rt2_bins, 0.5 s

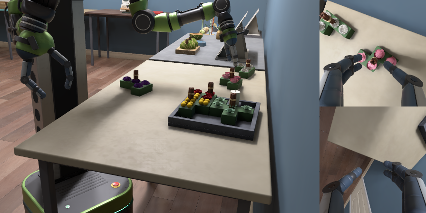R 570 -326 177, 33 20 -92, 34 89 31, 49, tips 0 -33 145, 12 32 147, -12 32 147. L 493 549 118, 6 34 -94, 77 -62 -17, 48, tips 0 33 145, 12 -32 147, -12 -32 147. Base. Camera 1327 -655 435, -69 63 -36, 67 74 3

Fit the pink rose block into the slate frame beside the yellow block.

0 128 128 128 128 128 128 156 128 128 128 128 128 128 128 128 128 128 127 98 128 128 128 224 128 120 127 128 136 127 128 136 127 128 128 128
